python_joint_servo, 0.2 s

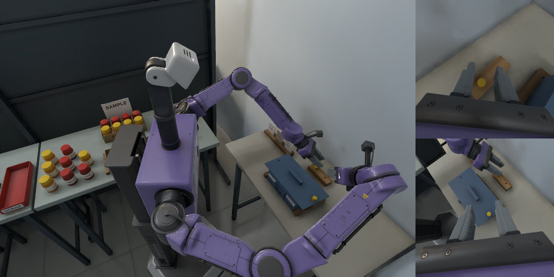R joints 93 31 115 67 80 105 -79, 608 -82 312, 4 67 -74, 100 -6 0, 38. L joints 119 25 30 88 36 7 92, 698 153 83, 70 -34 -63, -45 -90 0, 36. Torso joints 737. Base. Camera 202 -537 934, -3 71 -70, 100 1 -3
right.servo_j([1.624, 0.534, 2.002, 1.162, 1.405, 1.828, -1.372])
right.gripper.move(0.038)
left.servo_j([2.085, 0.442, 0.523, 1.533, 0.632, 0.122, 1.609])
left.gripper.move(0.036)
torso.move(0.737)
base.move(0.000, 0.000, 0.000)

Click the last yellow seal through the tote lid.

right.servo_j([1.624, 0.533, 2.002, 1.161, 1.404, 1.828, -1.373])
left.servo_j([2.051, 0.455, 0.547, 1.523, 0.609, 0.137, 1.598])
